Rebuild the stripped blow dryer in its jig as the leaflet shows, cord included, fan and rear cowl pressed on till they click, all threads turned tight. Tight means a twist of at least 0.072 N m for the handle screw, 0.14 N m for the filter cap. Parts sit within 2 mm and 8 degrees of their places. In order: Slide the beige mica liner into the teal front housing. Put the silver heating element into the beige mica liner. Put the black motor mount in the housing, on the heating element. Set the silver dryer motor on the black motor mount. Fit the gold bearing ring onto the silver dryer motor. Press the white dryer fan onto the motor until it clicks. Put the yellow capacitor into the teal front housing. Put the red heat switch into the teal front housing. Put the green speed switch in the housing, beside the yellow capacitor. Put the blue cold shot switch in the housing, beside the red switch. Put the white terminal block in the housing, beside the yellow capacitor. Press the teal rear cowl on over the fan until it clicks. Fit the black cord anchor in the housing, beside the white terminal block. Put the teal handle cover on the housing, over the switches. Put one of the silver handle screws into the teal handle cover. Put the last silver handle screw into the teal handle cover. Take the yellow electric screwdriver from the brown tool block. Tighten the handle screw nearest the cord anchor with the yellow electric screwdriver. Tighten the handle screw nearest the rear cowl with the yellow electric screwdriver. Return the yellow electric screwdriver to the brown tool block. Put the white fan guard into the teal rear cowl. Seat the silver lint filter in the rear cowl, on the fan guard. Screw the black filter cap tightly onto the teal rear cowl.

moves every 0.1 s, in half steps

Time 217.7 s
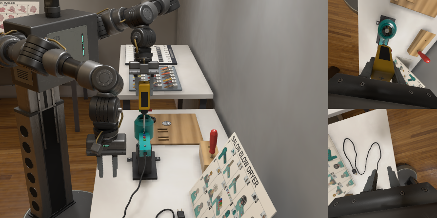C526 R464666483500600500400500493029e413585516 L487644584503597477600499509042e506566656

hold
hold
hold
hold
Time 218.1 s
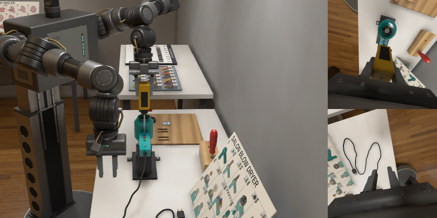C526 R464667483500600500400500493029e413585516 L487644584503597477600499509042e506566656

hold
hold
hold
L500510500
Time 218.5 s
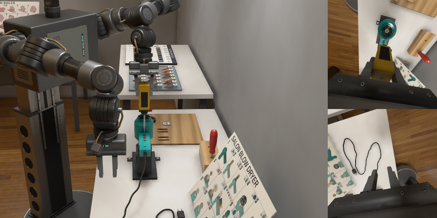C526 R464667483500600500400500493029e413585516 L487644584503597477600499509042e506566656

hold
hold
hold
hold
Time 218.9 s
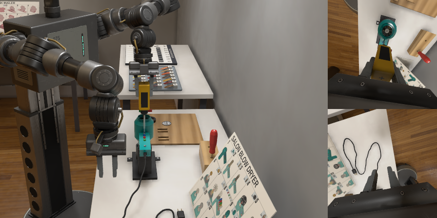C526 R464667483500600500400500493029e413585516 L487645584503597477600499509042e506567656

hold
hold
hold
hold
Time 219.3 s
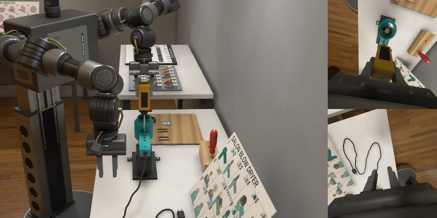C526 R464667483500600500400500493029e413585516 L487645584503597477600499510042e506567656

hold
hold
hold
hold
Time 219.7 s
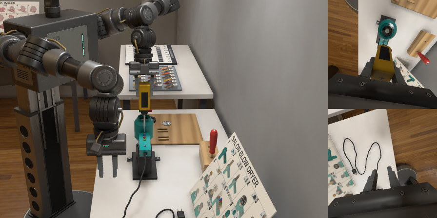C526 R465667483500600500400500493029e413585516 L487645584503597477599500511042e506567656

L497508499
hold
hold
L498504501500502500500
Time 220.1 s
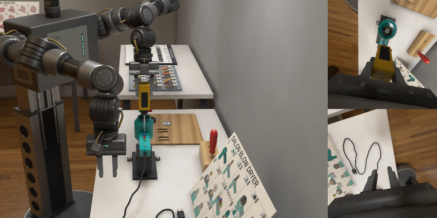C526 R464667483500600500400500493029e413585516 L487645584503597477599499511042e506567656

L500500500500498500500
L500500500501494502500
L500498500499488503500
L498496501498490501500
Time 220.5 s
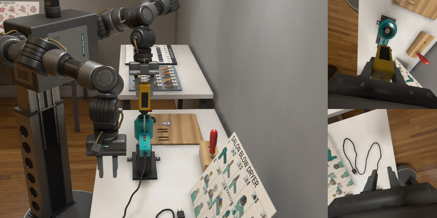C526 R465667483500600500400500493029e413585516 L487645584504597477599500515042e506567656

L498494501
L497490499
L499484498
L500476500
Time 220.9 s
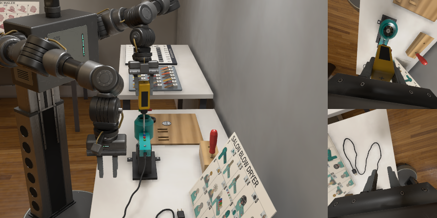C526 R465667483500600500400500493029e413585516 L487643584504597477599500517042e505566656

L501468502
L512460504
L526456507e494472519
L558476513500504500500e506486528
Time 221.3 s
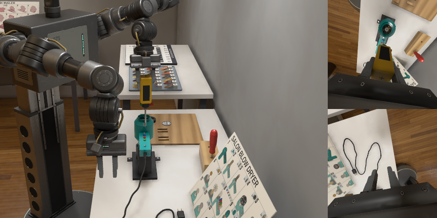C526 R465667483500600500400500493029e413585516 L489637584504597477599500517042e505562658

L585510518500506500500e521510533
L604534522500506500500
L608540522500506500500
L606540523500506500500
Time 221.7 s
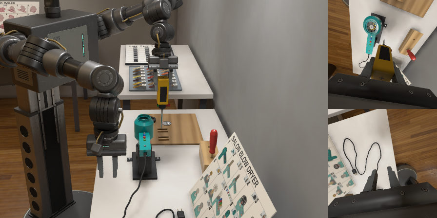C526 R465667483500600500400500493029e413585516 L507641588503597477599500513042e509566665

L606538523499506498500
L604538522499506498500
L606538521499506498500
L606538521500506500500e510526498
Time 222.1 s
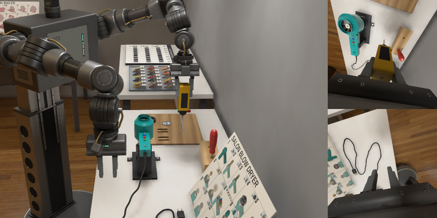C526 R465667483500600500400500493029e413585516 L528649592502597477600500508042e514573668

L606538521500506500500e507526489
L606538521499506498500e504530477
L601538520499506498500e502538471
L581538517499506498500e500536470
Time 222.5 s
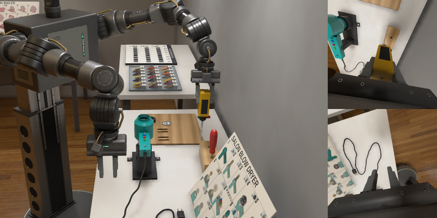C526 R465667483500600500400500493029e413585516 L549657596500597477600501504042e515579665

L553538510
L525528504
L507514502
L498504501
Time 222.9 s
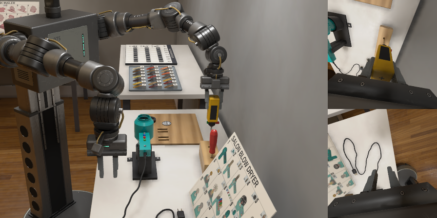C526 R465667483500600500400500493029e413585516 L556663597500597476600500502042e515584662

hold
L498498501
hold
hold
L497508499502500499500
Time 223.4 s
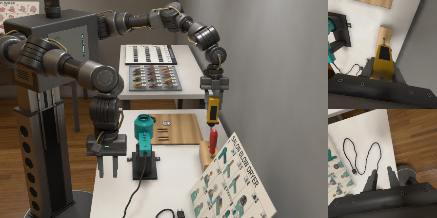C526 R465667483500600500400500493029e413585516 L556664597501597476600500502042e515584662

L496518499
L496524499
L498526501
L500536500
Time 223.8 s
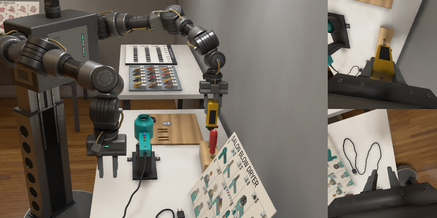C526 R465667483500600500400500493029e413585516 L556669597501597477600500502042e515587661

L500548500
L498556501
L498556501
L501544502
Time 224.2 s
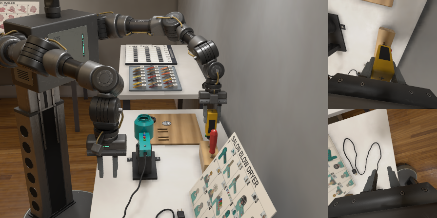C526 R465667483500600500400500493029e413585516 L556680597501597477600500502042e516594661

L501526502
L498512501
L498506501
L498502501
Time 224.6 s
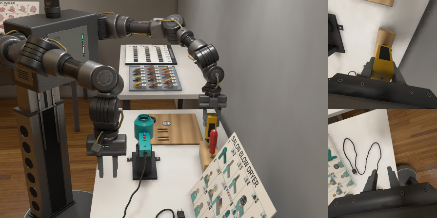C526 R465667483500600500400500493029e413585516 L556683597501597477600500502042e516597660

hold
hold
L500502500500502500518
hold
hold
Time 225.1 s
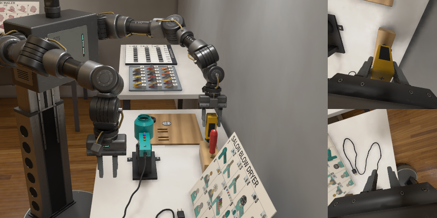C526 R465667483500600500400500493029e413585516 L556683597501597477600500501059e516597660

hold
L498484501
L498456501
L500424500
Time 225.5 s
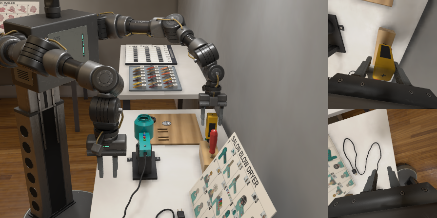C526 R465667483500600500400500493029e413585516 L556680597501597477600500501060e516595660

L499400503e493432509
L486406514501506497500e496428525
L464432535505518496500e504436552
L445476554506530493500e513456572
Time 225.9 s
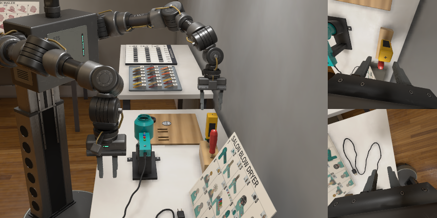C526 R464667483500600500400500493029e413585516 L553663600501598478600498497060e516582666

L436516564506536493500e517476581
L431542568506538493500
L429554569507540495500
L430552566509538495500
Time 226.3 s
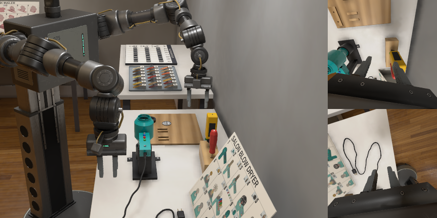C526 R465667483500600500400500493029e413585516 L540669613501598482596494472060e519580680

L430552566509538495500
L430552566507538495500e508508544
L429552569507540495500
L430552570507540495500
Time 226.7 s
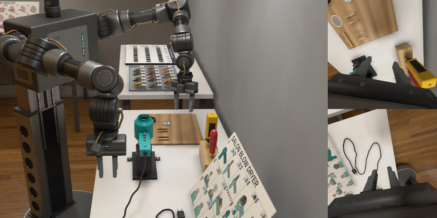C526 R465667483500600500400500493029e413585516 L526679626501599487585492448060e521582689

L429552569508540497500
L430552566508538497500e509540531
L430552566508538497500
L431552568508538497500
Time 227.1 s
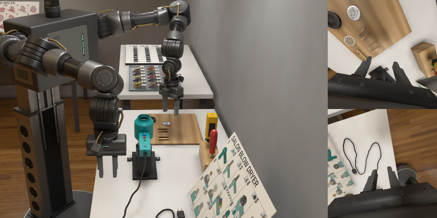C526 R465667483500600500400500493029e413585516 L513690639501600491568493427060e523588696

L431552568508538497500e507552525
L431552568508540497500e506558523
L431554568508540499500e505554513
L433552567508538499500e503548508
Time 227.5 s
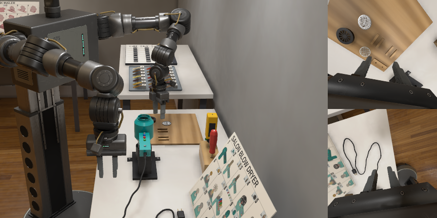C526 R465667483500600500400500493029e413585516 L499700652501600496545496411060e524598700

Re500500500 L430552566506538500500e502566512
L443552555506532500500e501572515
L466550534504520501500e498560505
L485544516e497540497
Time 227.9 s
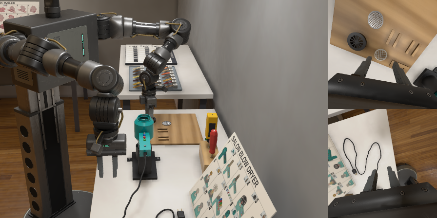C526 R465666483500600500400500493029e413585516 L488710663501600500526500403060e524611702

L495526504
L497512499
L499504498
L500502500
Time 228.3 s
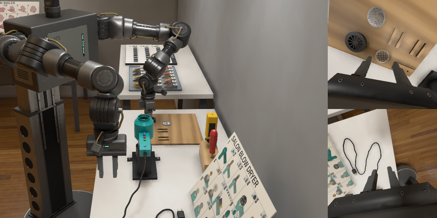C526 R465667483500600500400500493029e413585516 L488714663500600500525500403060e524614701

hold
hold
hold
L500518500500500500497
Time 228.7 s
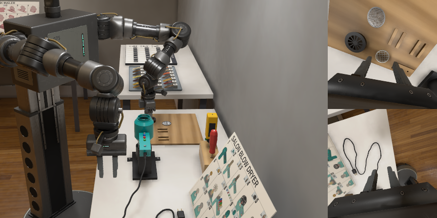C526 R465667483500600500400500493029e413585516 L488714663500600500525500403060e524614701

L501536502
L501546502
L501540502
L500528500
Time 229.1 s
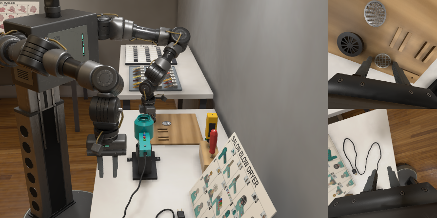C526 R465667483500600500400500493029e413585516 L488723663500600500525500403057e523620702

L500514500
hold
L500500500
hold
L500500500500500500497
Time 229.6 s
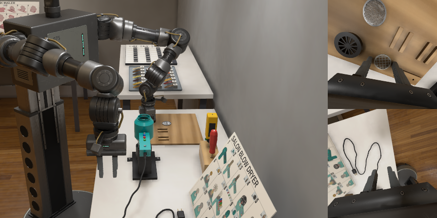C526 R465667483500600500400500493029e413585516 L488724663500600500525500403057e523621702

hold
L500500500500500500497
hold
L500500500500500500497
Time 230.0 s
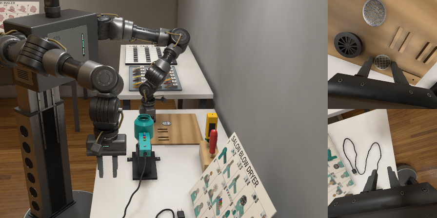C526 R465667483500600500400500493029e413585516 L488724663500600500525500403051e523621702

hold
L500500500500500500497
hold
L500500500500500500497
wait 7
